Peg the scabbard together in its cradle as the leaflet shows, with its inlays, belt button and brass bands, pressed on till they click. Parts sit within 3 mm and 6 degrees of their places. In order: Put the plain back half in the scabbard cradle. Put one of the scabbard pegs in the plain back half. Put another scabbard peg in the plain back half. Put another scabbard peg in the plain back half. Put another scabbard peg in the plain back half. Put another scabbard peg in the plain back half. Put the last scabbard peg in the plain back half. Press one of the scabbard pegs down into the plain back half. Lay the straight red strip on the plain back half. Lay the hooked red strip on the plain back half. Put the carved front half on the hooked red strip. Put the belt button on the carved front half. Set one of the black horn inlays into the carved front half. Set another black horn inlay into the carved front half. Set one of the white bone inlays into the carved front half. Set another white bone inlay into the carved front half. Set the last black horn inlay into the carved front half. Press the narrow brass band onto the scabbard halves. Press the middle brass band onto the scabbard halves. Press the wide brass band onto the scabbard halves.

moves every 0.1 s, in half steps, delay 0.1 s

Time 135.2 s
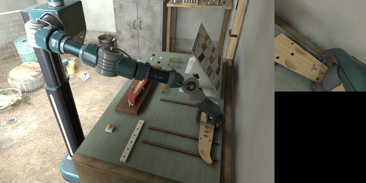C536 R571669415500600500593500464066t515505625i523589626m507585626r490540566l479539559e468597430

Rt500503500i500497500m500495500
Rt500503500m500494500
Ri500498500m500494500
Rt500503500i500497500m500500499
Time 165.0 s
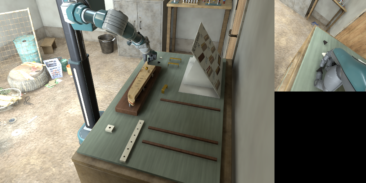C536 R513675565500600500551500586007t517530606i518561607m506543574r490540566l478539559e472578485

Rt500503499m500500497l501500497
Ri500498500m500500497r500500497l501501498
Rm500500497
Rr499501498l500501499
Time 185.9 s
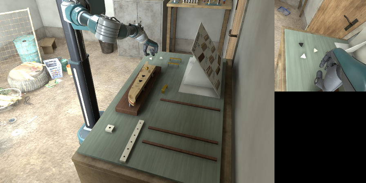C536 R515655553501600500590499544002t518534607i519560608m506544574r490540565l479539558e457580473

R488482449
hold
hold
hold
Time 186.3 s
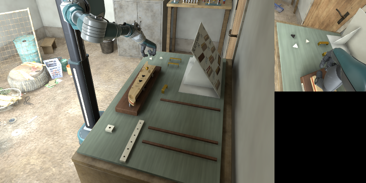C536 R514653547500600500591500541002t518535607i519560608m506544574r490540566l479539559e452578469

hold
R496500502
hold
hold
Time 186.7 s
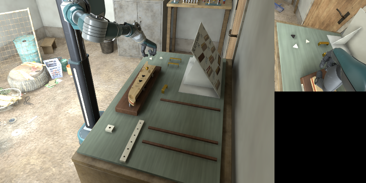C536 R513653547500600500591500541002t518535607i519560608m506544574r490540566l479539559e452578469

R499498509500508500500t499497500i499503500
R500496517500518500500t499492500i499507499
R501498523500528500500
R502502527498534501500
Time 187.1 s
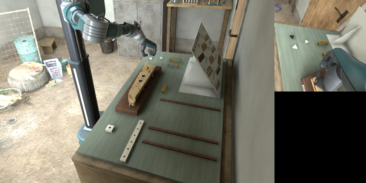C536 R514653549500600500595500531011t517528607i518565608m506544574r490540566l479539559e454581471

R503506529498538501500
R502506532499538498500
R501506530499538498500e541524533
R501506530499538498500e543522536
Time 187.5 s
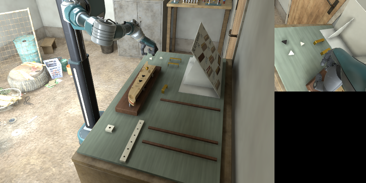C536 R514654554500600500600500504013t517527607i518567607m506544574r490540566l479539559e463586477

R503508529498538501500e544522540
R501508530498538501500e544524545
R501508530500538500500e541526548
R501508530499538498500e540524551
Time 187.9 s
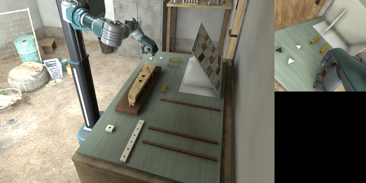C536 R515656559500600500598500480013t517527607i518567607m506544574r490540566l479539559e472591487

R501510530498538501500
R503510529498536501500
R503508529500536500500
R501510528500538500500
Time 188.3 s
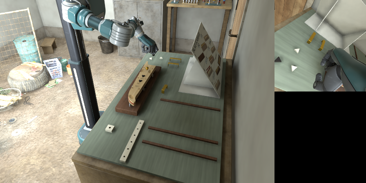C536 R516658565500600500589500455013t517527607i518567607m506544574r490540566l479539559e478597497

R501510530498538501500
R503510529497538499500e525524555
R501510530500538500500e525510555
R501512528500538500500e525500557
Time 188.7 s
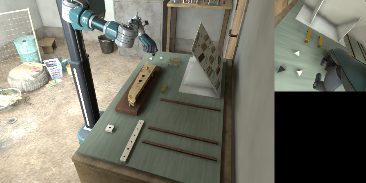C536 R516660570500600500573500432013t517527607i518567607m506544574r490540566l479539559e483602509

R501512528498536501500e525494555
R503512529497536499500e523496556
R503512529499538498500e516508554
R502514527500536500500e509520548
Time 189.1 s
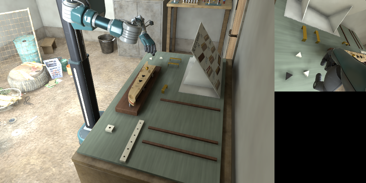C536 R517663577500600500550500413013t517527607i518567607m506544574r490540566l479539559e488602520

R501514523500530500500e504520537
R500512517500522500500e503514529
R499506509500512500500
hold
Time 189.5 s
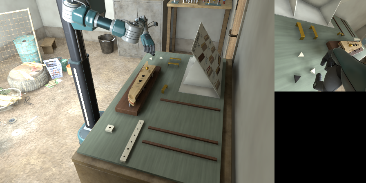C536 R517665580500600500535500406013t517527607i518567607m506544574r490540566l479539559e488605526

hold
R498500501
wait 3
R499502503
hold
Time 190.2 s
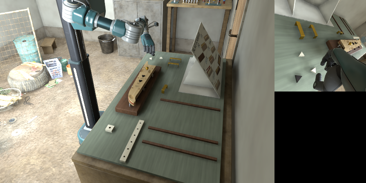C536 R517665580500600500535500406013t517527607i518567607m506544574r490540566l479539559e488605526

hold
hold
R502516495e491518495
R504532490500498500500e484536492
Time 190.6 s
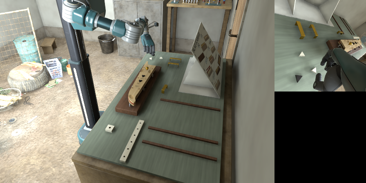C536 R517666580500600500535500406013t517527607i518567607m506544574r490540566l479539559e488607526

R504542490e480544493
R502538495e482542499
R500530500e484536502
R498520501e487526501
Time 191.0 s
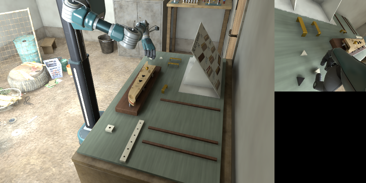C536 R518675578499600500535500407013t517527607i518567607m506544574r490540566l479539559e484615526

Re494512500
R498502501
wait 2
R499500503i499501501
R499498503t501503500i500498501
Rt500505500i500496501
